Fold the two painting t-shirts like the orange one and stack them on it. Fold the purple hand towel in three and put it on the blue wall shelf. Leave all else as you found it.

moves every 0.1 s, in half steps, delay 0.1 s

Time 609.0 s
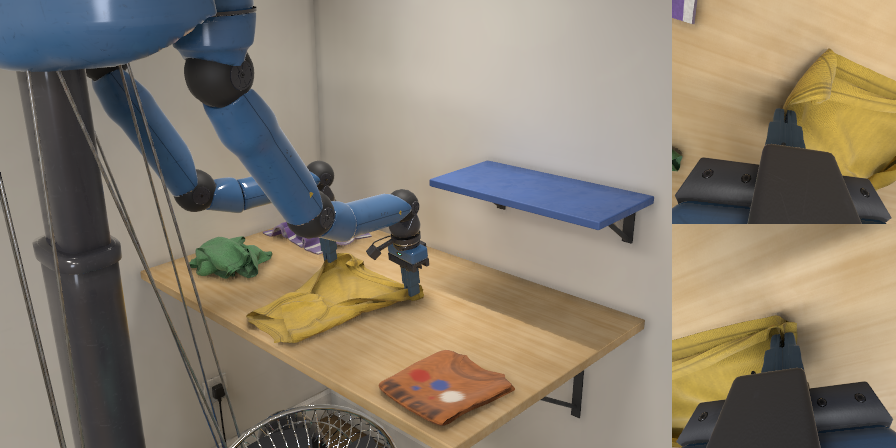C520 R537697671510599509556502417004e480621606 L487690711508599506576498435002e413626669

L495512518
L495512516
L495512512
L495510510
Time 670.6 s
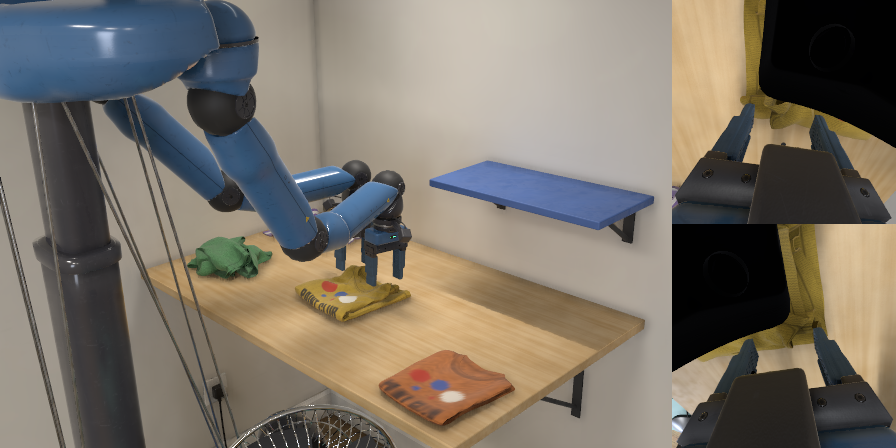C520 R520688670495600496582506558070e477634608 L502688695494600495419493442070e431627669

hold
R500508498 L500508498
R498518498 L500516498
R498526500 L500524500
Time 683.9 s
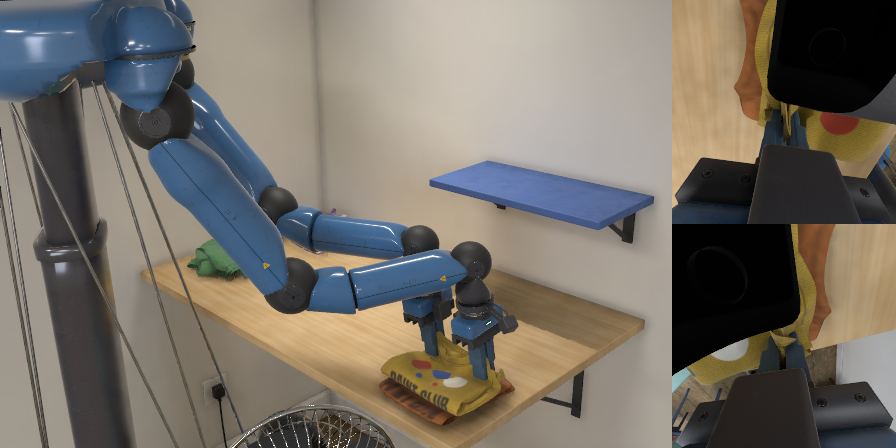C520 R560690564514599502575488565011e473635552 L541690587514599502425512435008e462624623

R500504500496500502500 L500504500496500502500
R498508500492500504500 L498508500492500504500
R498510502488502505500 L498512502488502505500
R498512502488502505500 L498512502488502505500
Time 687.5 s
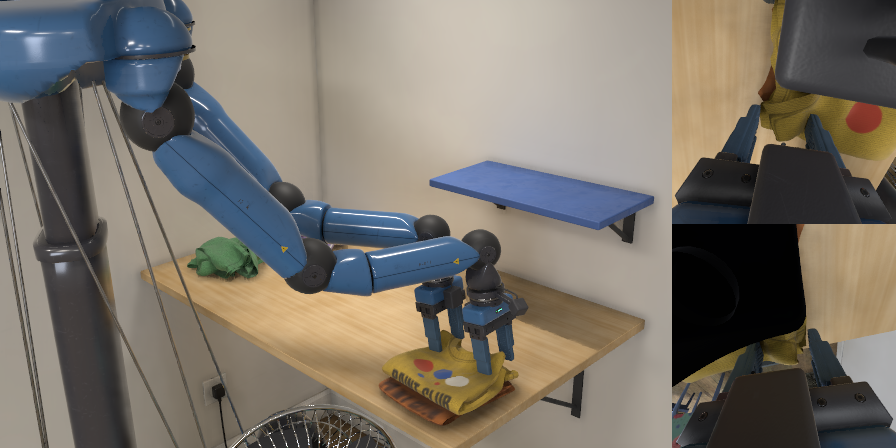C520 R569689572516598492575494566057e482628559 L549689595515598492424506435057e465624629

R525500522507500490500 L527500522505498490500
R527500522507498490496 L527500522505498490496
R527498522505498490500 L525500522507500490500
R525496522505500490496 L525498522507500490496
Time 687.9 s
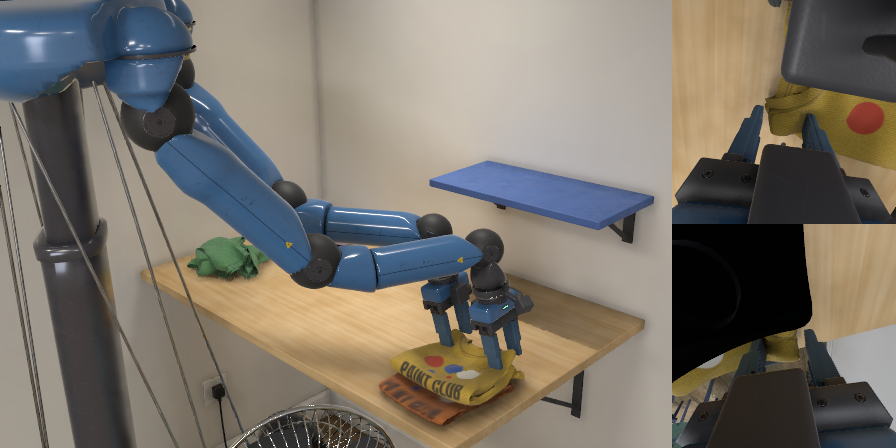C520 R574689577522597496574486566049e484626560 L554689600522597496426514435049e467623630

R521490519505500490500 L523490519505498490500
R517482515504500492500 L517480517502498492500
R509476509 L508476508502500496500
R504474502500500498500 L502476502
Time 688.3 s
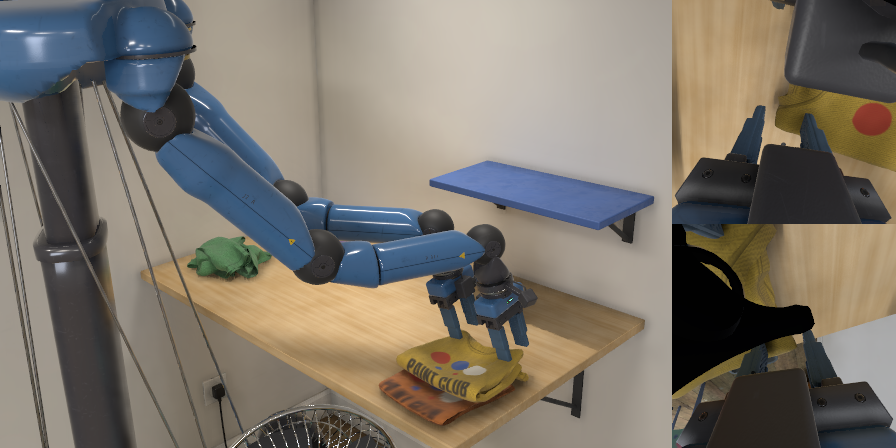C520 R578685580527596498573480565045e485625561 L558685603527596498427520435045e467623631

R500474500 L500474500
R496474500 L498474500
R496472500 L498474498
R498474498 L498472498
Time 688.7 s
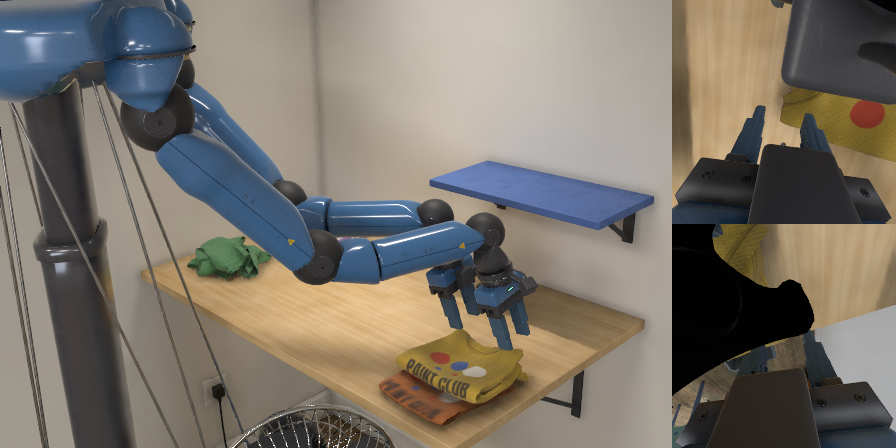C520 R578680580528596498573480565045e484625561 L558680603527596498427520435045e466623631

R498474498 L498472498
R498476498 L496476498
R498478498 L496478498
R496482498 L498482498
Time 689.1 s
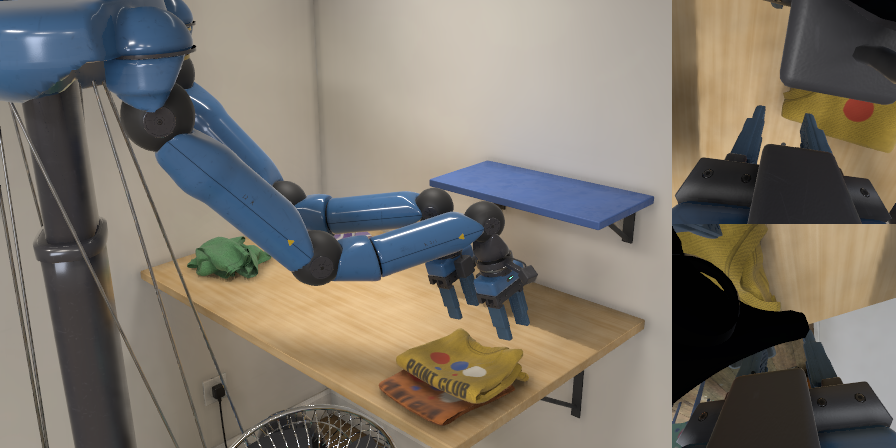C520 R577674579528596498573480565045e484625560 L557674603527596498427520435045e466624631

R498488498 L498490498
hold
hold
hold
R489500489502500500500 L489500489502500500500
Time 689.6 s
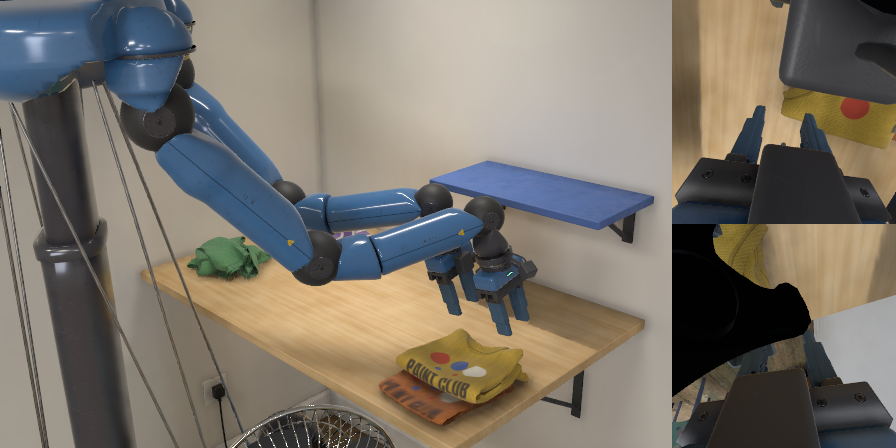C520 R577673579528596498573480565045e484626560 L557673602527596499427520435045e466624631

R475500478504500500497 L475500476504500500497
R464500466506498500500 L464500466504500500500
R456502459506498500500 L458500461506498500500
R453504457508500500500 L453502457508498500500
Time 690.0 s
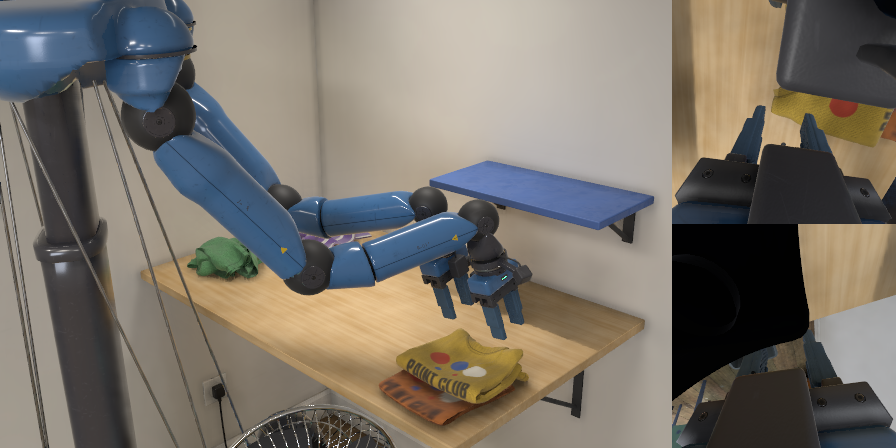C520 R573673575527596501573479565045e479630557 L553673598527596501427521435045e463625629

R451504455508500502500 L449504455508500502500
R449506451508498502497 L449506451508500502497
R447508451508498502495 L449508451508498500495
R449514453506500502500 L449512451506498502500
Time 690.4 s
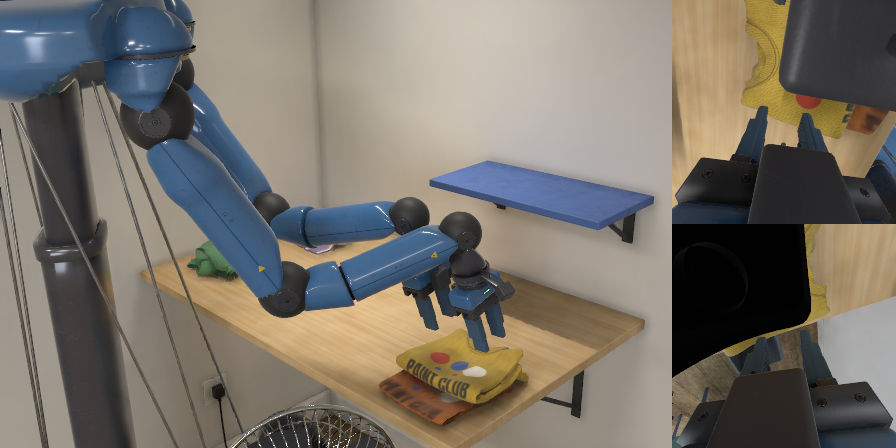C520 R562674565527596507573475564039e469637551 L542674588526596507427524436039e458628623

R451518453506500502500 L451518453506500502500
R455524457 L455522457506500502500
R460526462504498502497 L460524462504500502497
R468522468504498502500 L468522468504500502500
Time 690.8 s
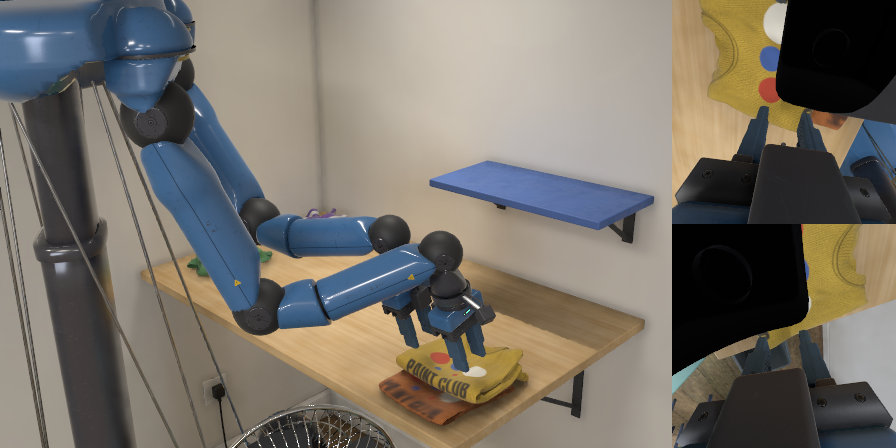C520 R550679553525596512573473563034e457642545 L530678576525596512427527437034e452629617

R475518476504500502500 L475518476
R487510487 L487510487
hold
hold
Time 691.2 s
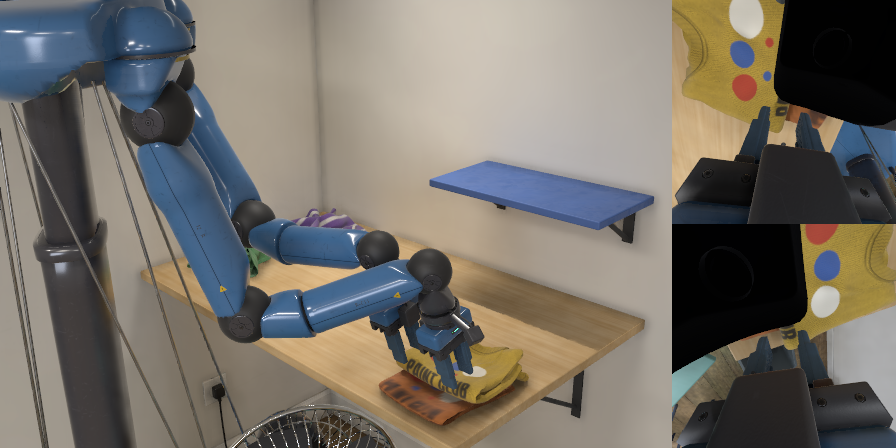C520 R546682549524596514573473563034e454644544 L526682572524596513427527437034e451629616

hold
R502506502 L500506502
R502516504 L502514504
R504522506 L504522506
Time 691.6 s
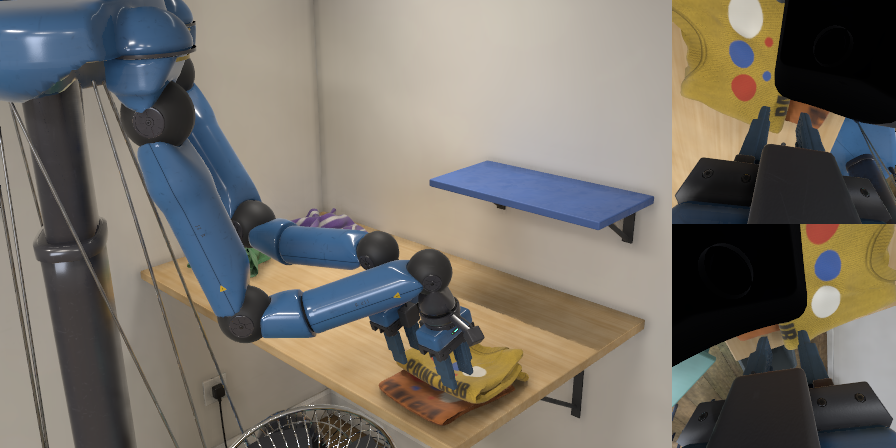C520 R546683549524596514573473563034e454644544 L526683572524596513427527437034e451629616

R504526506 L504526506
R506528506 L504528506
R504528506 L506528506
R504522504 L504524504
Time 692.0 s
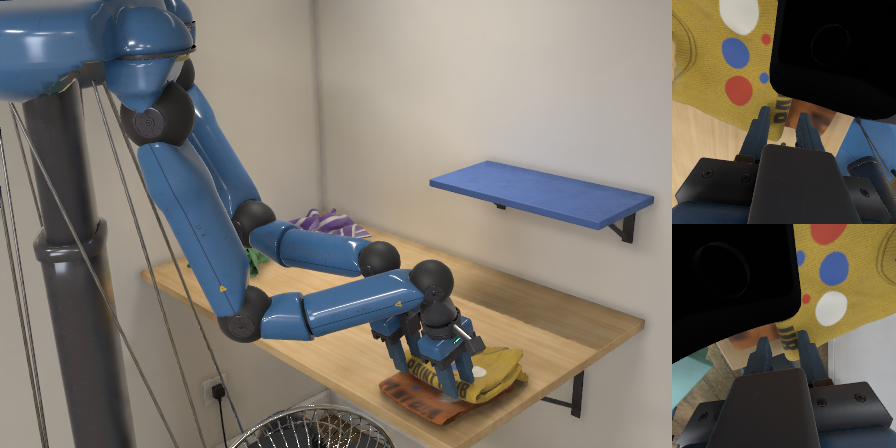C520 R547689551524596514573473563034e454644545 L527689574524596513427527437034e451629617

R502518502500500500493 L504518502500500500493
R502510502 L502510502
R502502502500500500486 L502502502500500500486
R502498502
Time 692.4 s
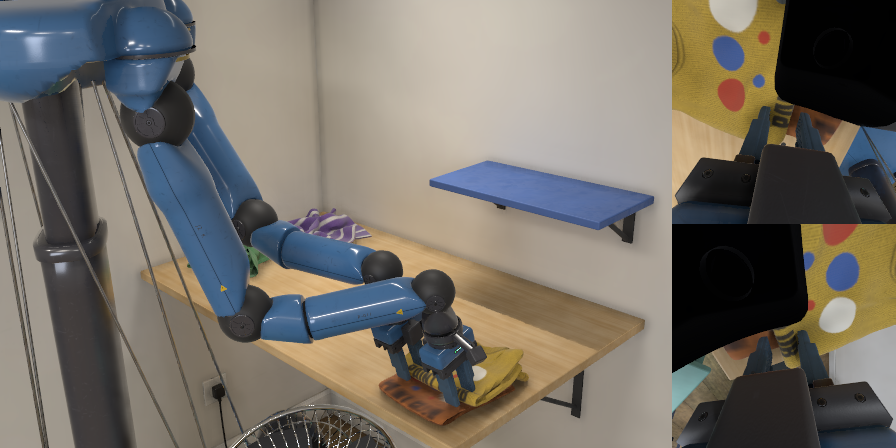C520 R548692551524596514573473563026e454643545 L528692574524596513427527437023e452629617

R502500502 L502500502
R502500502500500500490 L500500502500500500490
R502500500500500500490 L500500502500500500490
R500500500500500500503 L500500500500500500503
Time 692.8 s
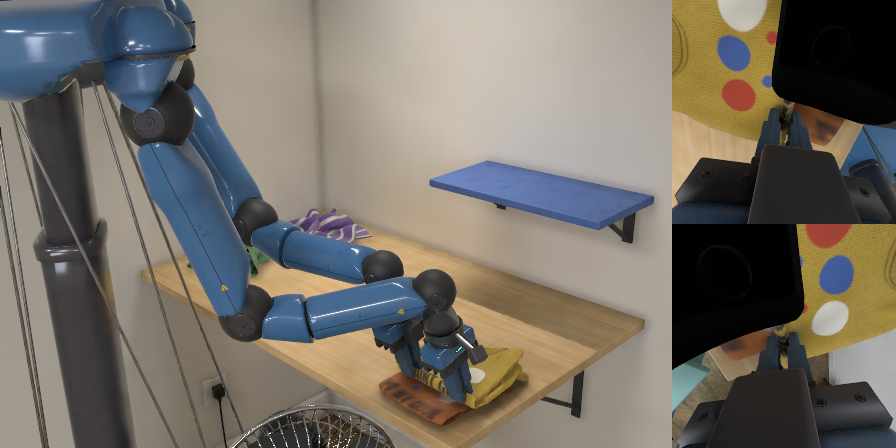C520 R548692552524596514573473563011e454643545 L528692575524596513427527437011e452629617

L502500500
R500500502500500500497 L502500500500500500497
R502500502
R502500502500500500493 L500500502500500500493
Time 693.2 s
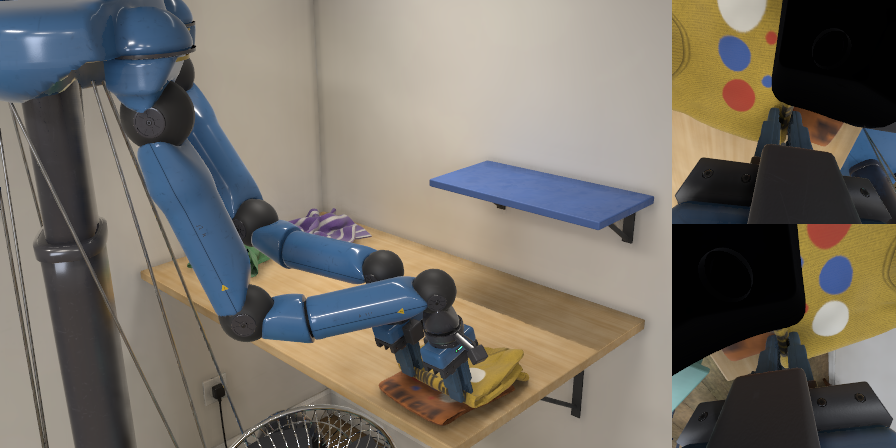C520 R548692552524596514573473563014e454643545 L528692575524596513427527437014e452628617

R502500500500500500493 L500500502500500500493
R500500500 L500500502500500500495
hold
L500502500
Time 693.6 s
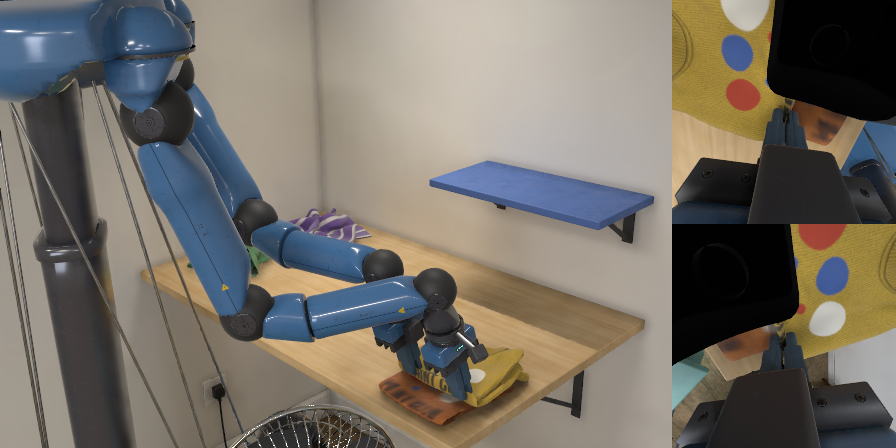C520 R548692552524596514573473563007e455643545 L528692575524596513427527437006e452629617

hold
L500502500500500500490
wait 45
R496498496 L496498496
R490494493 L490494493
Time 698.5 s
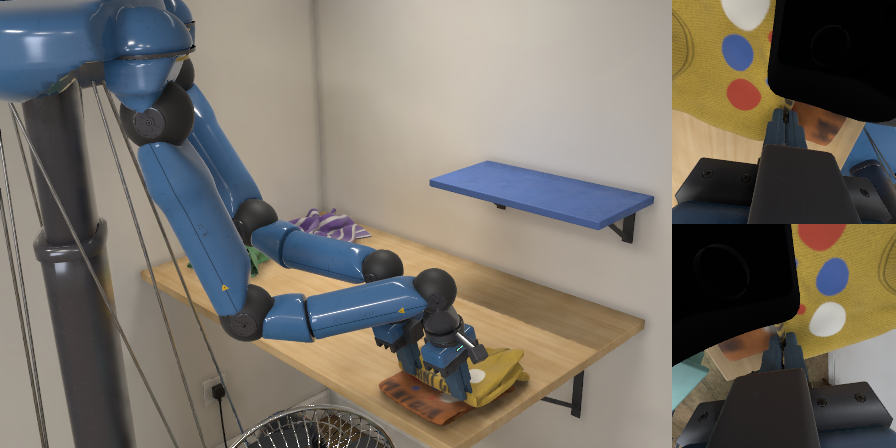C520 R548692552524596514573473563007e455643545 L528692575524596514427527437005e452629617

R487494491 L487494491
R483496487 L483496487
R479496485 L479498485
R477498487 L477500485
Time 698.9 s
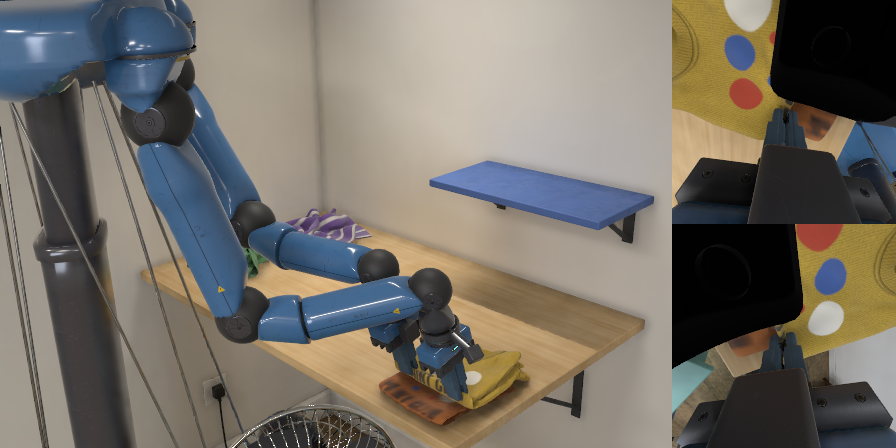C520 R545691549524596514573473563007e451644544 L525691573524596514427527437005e449630616

R479500487 L477500487
R479502487 L479502489
R483500489 L483502489
R487500491 L487500489
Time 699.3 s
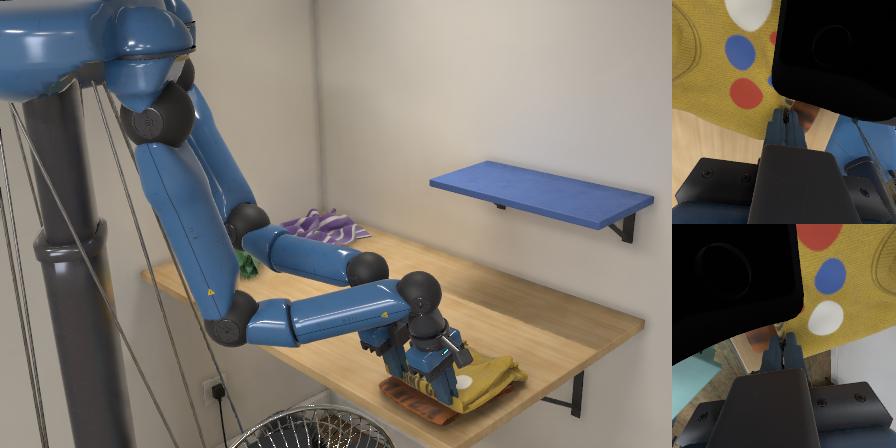C520 R540691546524596514573473563007e447645544 L520691570524596514427527437005e447631616

L492500494
R496500498
hold
R500500500
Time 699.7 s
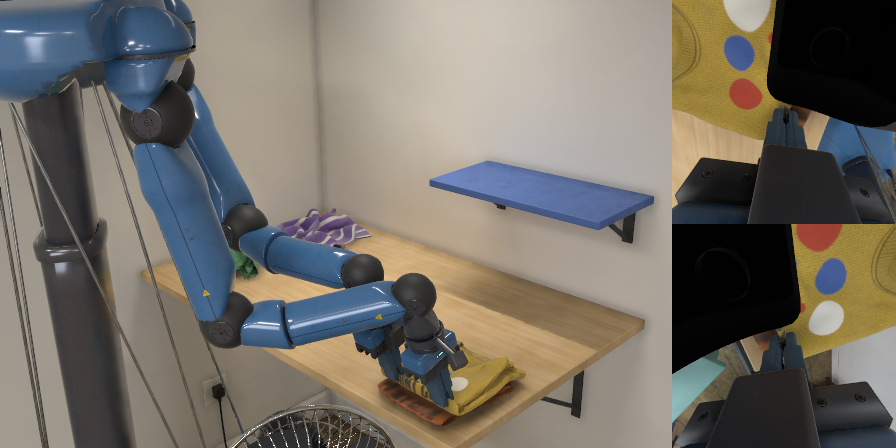C520 R539691545524596514573473563007e446646544 L519691569524596514427527437005e447631615

L498500500
R496500500 L496500500
R494502498 L492502498
R492502496 L492502496
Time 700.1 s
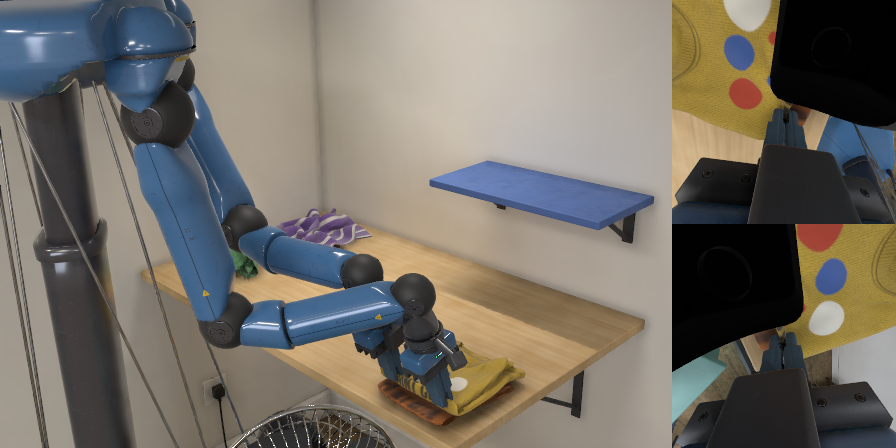C520 R538691545524596514573473563007e445646544 L518691568524596513427527437005e446631616

R492500496500500500509 L492502496500500500511
R492500496 L492500496
R492500496500500500517 L490500495500500502519
R492500494 L492500494
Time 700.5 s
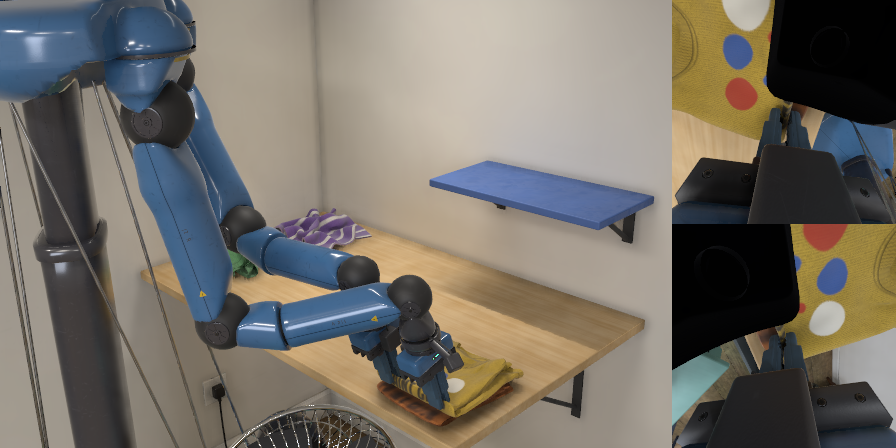C520 R537691544524596514573473563016e444646544 L517691567524596514427527437024e445631615

R492500494500500500516 L494500494500498500508
R492500494 L494498496
R494500496 L494498496
R496498498 L496500496
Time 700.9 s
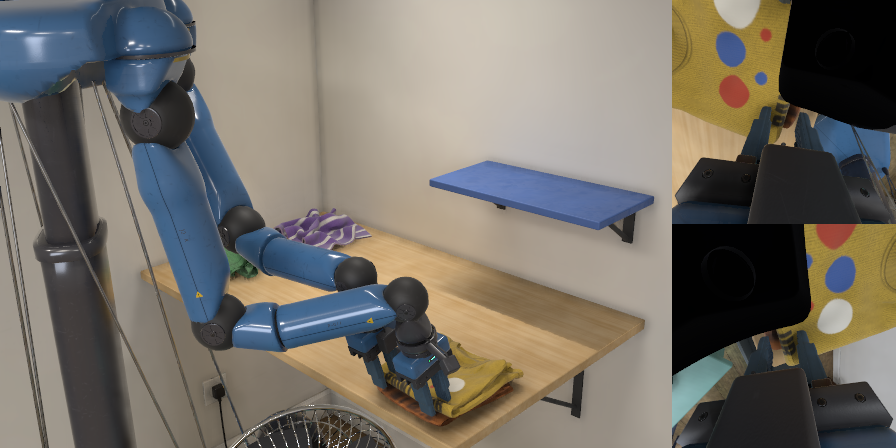C520 R535691543524596514573473563032e442646544 L515691566524596514428527437032e445631615

R498496498 L498498498
R498486498 L498486500
R498474498498500500500 L498474498
R498462500 L498462498498502500500
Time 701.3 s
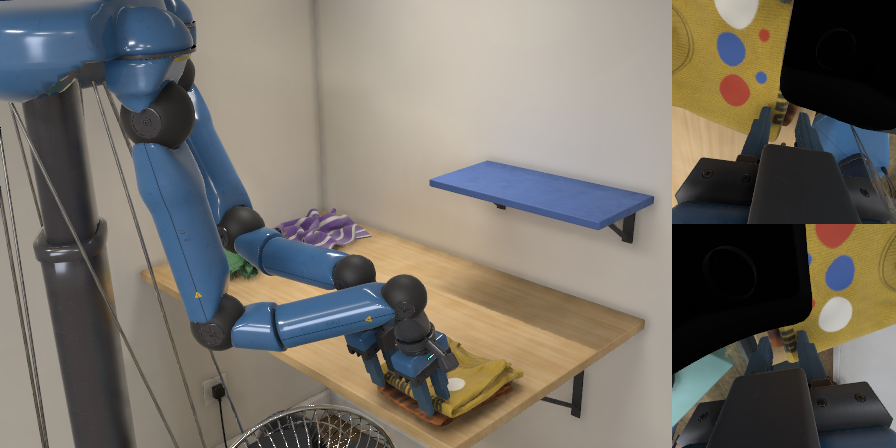C520 R535688542524596513573473563032e442646544 L515688566524596514428527437032e445631615

R500454502498500498500 L498454500498502498500
R500450506 L498452506498500496500
R497450510498500496503 L497450510498500496503
R497452516 L499452518
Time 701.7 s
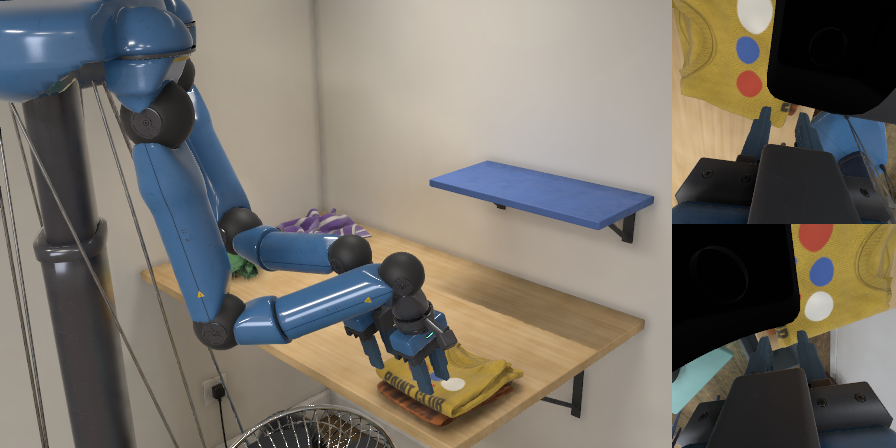C520 R534678544526596512572472563032e443646544 L514678567526596512428528437032e443633616

R497458522500500496500 L499456522500500496500
R499464522500500496500 L497464522500500496500
R497474518 L497474520
R499484510 L499486512
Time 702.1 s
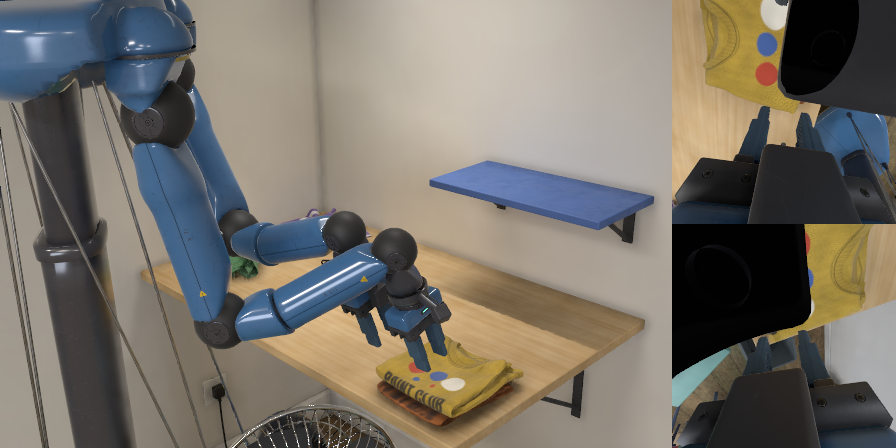C520 R534670548529595512572471563035e444646545 L514670571528595511428529437035e442634619

R500496504500500500500
hold
R500500500
L500498500
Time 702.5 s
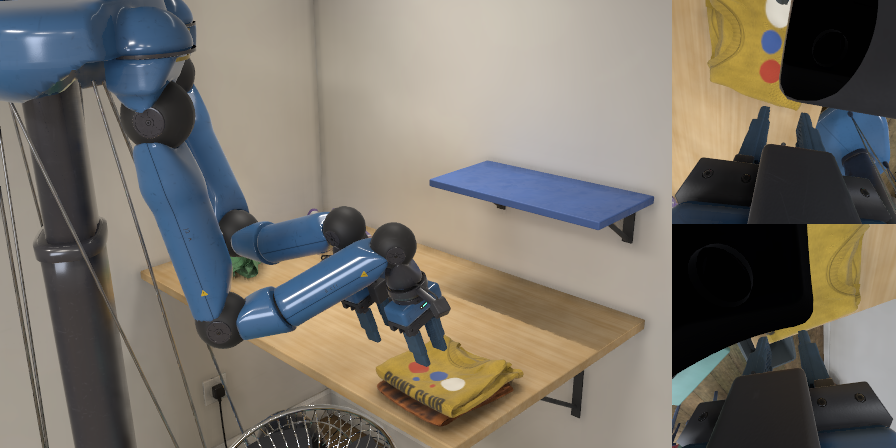C520 R534669548529595512572471563035e444646545 L514669572528595512428529437035e442634619

B500500507
B500500520
B500500534
B500500546
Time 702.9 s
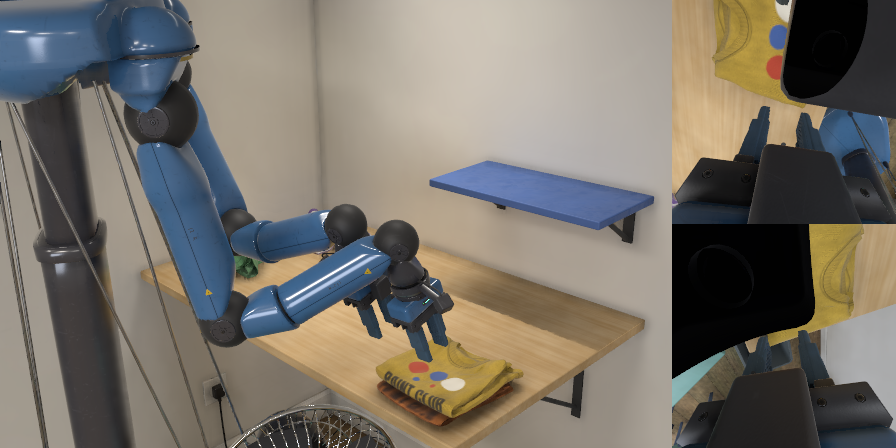C520 R536669556528595514568470567035e447646547 L515669578528595513432529433035e441634621

B500500557
B500500565
B500500570
B500500572
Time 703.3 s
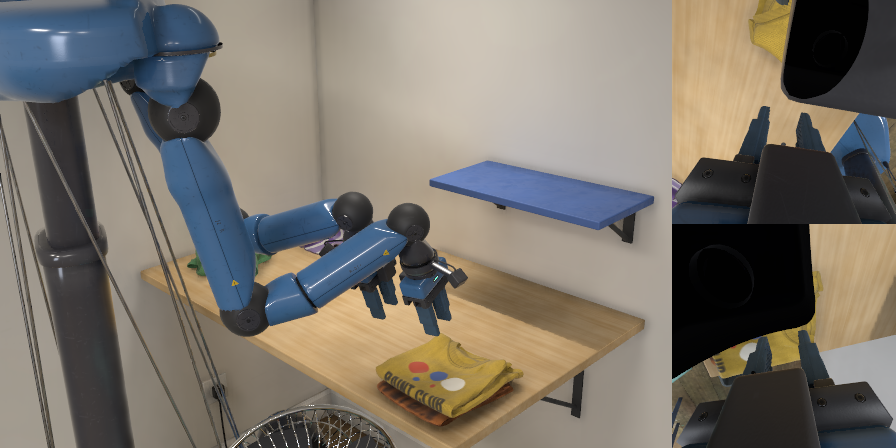C520 R541669580525595518556471578035e453646555 L516669598525595518444529422035e437634627

L500500500500500498500 B500500572
B500500568
B500500563
B500500554
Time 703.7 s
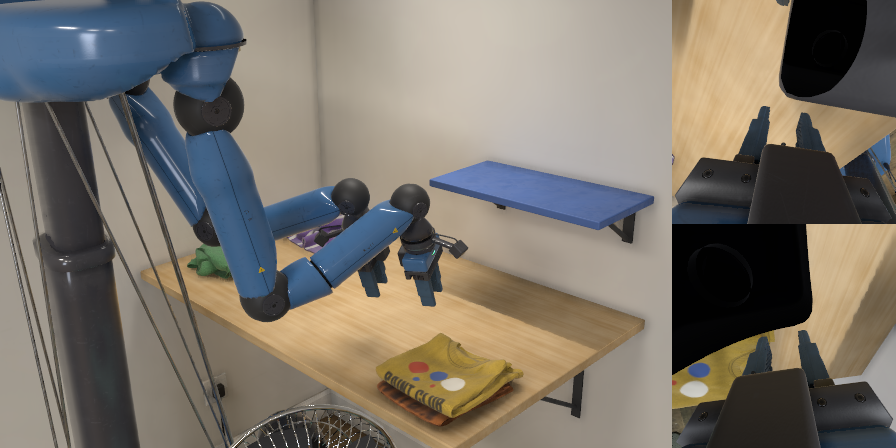C520 R541669614520595523536471589035e462646571 L513669626521595523464529412035e427635636

B500500542
B500500529
B500500515
hold
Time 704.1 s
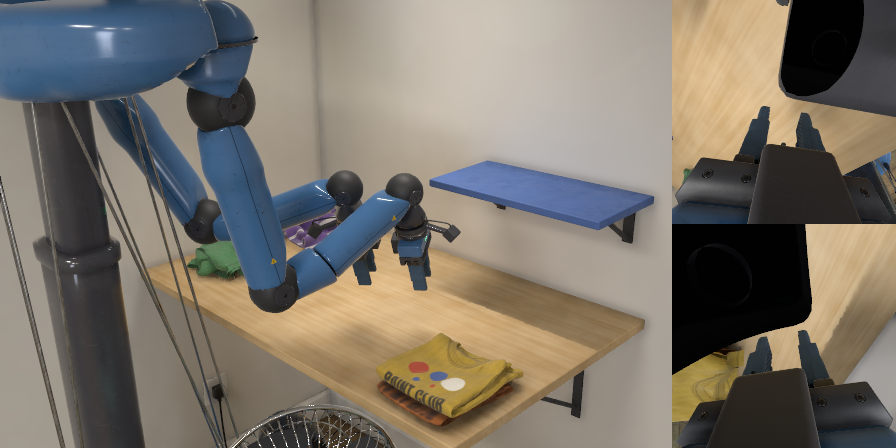C520 R538669627518595525528471592035e464646577 L509669637519595525472529408035e423635639

hold
hold
hold
hold
hold
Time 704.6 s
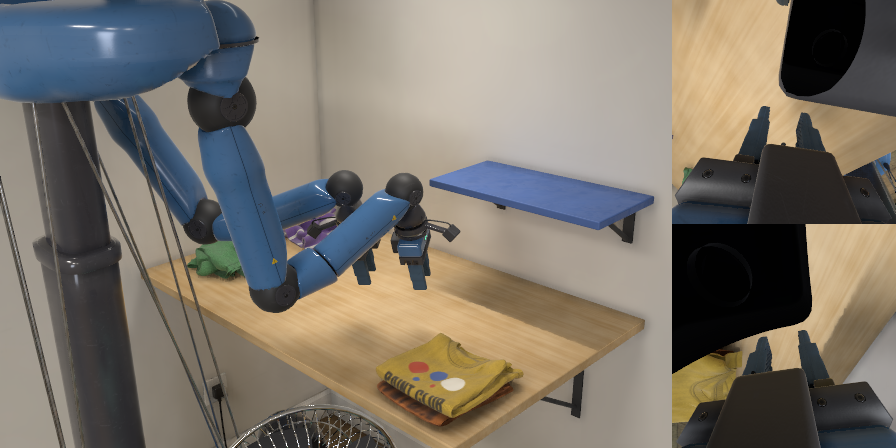C520 R538669627518595525528471591035e464646577 L509669636519595525472530409035e423635639

R500492500e500492500 L500492500e500492500
R500480500e500480500 L500480500e500482500
R500468500e500468500 L500468500e500468500
R498458500e500460500 L498460500e500460500
